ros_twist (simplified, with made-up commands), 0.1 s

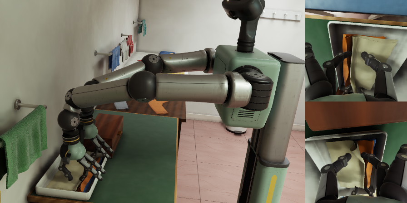R 651 5 50, -4 1 -100, -100 8 4, 23, tips 0 -21 145, 23 102 130, 0 20 147, -23 99 133. L 657 181 49, -11 1 -99, 99 -7 -11, 24, tips 0 22 145, 23 -102 129, 0 -20 146, -23 -103 129. Base. Camera 403 1212 733, -1 -94 -33, -100 -2 8

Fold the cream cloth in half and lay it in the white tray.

right_twist: {linear: {x: -0.028, y: 0.006, z: 0.016}, angular: {x: 0.00, y: 0.00, z: 0.00}}
right_gripper: {position: 0.024}
right_thumb: {thumb_x: 0.000, thumb_y: 0.000, thumb_z: 0.000}
right_index: {index_x: 0.000, index_y: 0.000, index_z: 0.000}
right_middle: {middle_x: 0.000, middle_y: 0.000, middle_z: 0.000}
right_ring: {ring_x: 0.000, ring_y: 0.000, ring_z: 0.000}
left_twist: {linear: {x: -0.030, y: 0.002, z: 0.015}, angular: {x: 0.00, y: -0.09, z: -0.01}}
left_gripper: {position: 0.024}
left_thumb: {thumb_x: 0.000, thumb_y: 0.000, thumb_z: 0.000}
left_index: {index_x: 0.000, index_y: 0.000, index_z: 0.000}
left_middle: {middle_x: 0.000, middle_y: 0.000, middle_z: 0.000}
left_ring: {ring_x: 0.000, ring_y: 0.000, ring_z: 0.000}
cmd_vel: {linear: {x: 0.000, y: 0.000}, angular: {z: 0.00}}
